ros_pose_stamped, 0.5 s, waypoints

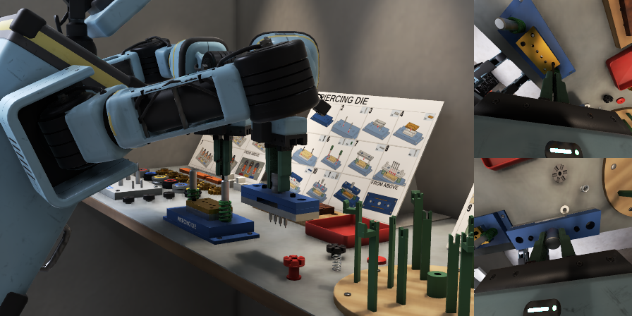R 436 -237 142, 1 0 -100, 8 -100 0, 24. L 434 -7 133, 0 0 -100, 71 -70 0, 4. Base. Camera -185 -1345 384, 43 89 -15, 90 -44 0
right_pose: {position: {x: 0.4362, y: -0.2367, z: 0.1424}, orientation: {x: 0.999, y: 0.039, z: 0.003, w: 0.001}}
right_gripper: {position: 0.0240}
left_pose: {position: {x: 0.4338, y: -0.0071, z: 0.1325}, orientation: {x: 0.923, y: 0.384, z: -0.002, w: 0.000}}
left_gripper: {position: 0.0044}
base: {forward: 0.0000, left: 0.0000, turn_left: 0.000}

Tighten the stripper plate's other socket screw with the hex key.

right_pose: {position: {x: 0.4353, y: -0.2363, z: 0.1493}, orientation: {x: 0.999, y: 0.039, z: 0.004, w: 0.001}}
right_gripper: {position: 0.0003}
left_pose: {position: {x: 0.4347, y: -0.0081, z: 0.1338}, orientation: {x: 0.549, y: 0.836, z: -0.002, w: 0.001}}
left_gripper: {position: 0.0004}
base: {forward: -0.0002, left: 0.0000, turn_left: 0.000}
